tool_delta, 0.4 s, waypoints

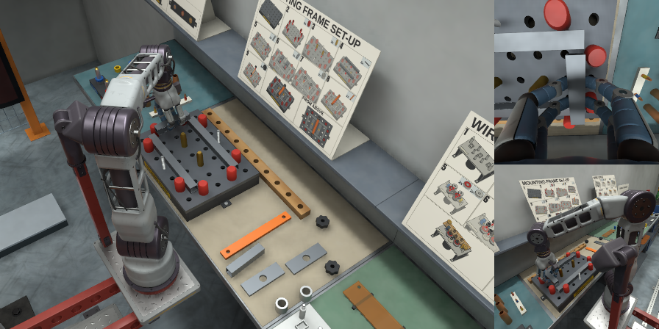R -238 1054 1173, 7 100 5, -57 0 82, 18, tips 18 -17 146, 18 17 146, -18 17 146, -18 -17 146. Base. Camera 1161, 0 73 68, 100 0 0

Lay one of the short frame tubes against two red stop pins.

R503499517499505500485t500531484i500456471m500458473r500541474 B500500500
